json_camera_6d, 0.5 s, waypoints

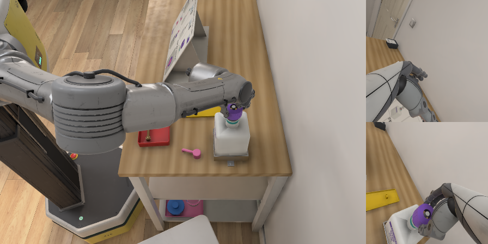R 157 -41 875, 8 58 81, 83 -48 27, 45, tips 14 20 134, 26 81 135, 7 81 135, -11 46 60. L -64 -546 990, 76 64 -11, -57 57 -60, 104, tips 9 10 133, 25 -112 135, 7 -113 135, -11 -113 131. Base. Camera 927, -8 -58 -81
{"right": {"position": [0.157, -0.041, 0.875], "rotation": [-0.548, -0.652, 0.523, 0.833, -0.483, 0.270], "gripper": 0.045, "thumb": [0.014, 0.020, 0.134], "index": [0.026, 0.081, 0.135], "middle": [0.007, 0.081, 0.135], "ring": [-0.011, 0.046, 0.060]}, "left": {"position": [-0.064, -0.546, 0.990], "rotation": [0.319, -0.516, -0.795, -0.569, 0.567, -0.596], "gripper": 0.104, "thumb": [0.009, 0.010, 0.133], "index": [0.025, -0.112, 0.135], "middle": [0.007, -0.113, 0.135], "ring": [-0.011, -0.113, 0.131]}, "base": [0.000, 0.000, 0.000]}

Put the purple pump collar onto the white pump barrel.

{"right": {"position": [0.159, -0.022, 0.902], "rotation": [-0.548, -0.652, 0.523, 0.833, -0.484, 0.268], "gripper": 0.030, "thumb": [0.017, 0.058, 0.121], "index": [0.023, 0.062, 0.131], "middle": [0.007, 0.061, 0.129], "ring": [-0.011, 0.046, 0.060]}, "left": {"position": [-0.065, -0.546, 0.990], "rotation": [0.319, -0.515, -0.795, -0.569, 0.567, -0.596], "gripper": 0.104, "thumb": [0.009, 0.010, 0.133], "index": [0.025, -0.112, 0.135], "middle": [0.007, -0.113, 0.135], "ring": [-0.011, -0.113, 0.131]}, "base": [0.000, 0.000, 0.000]}
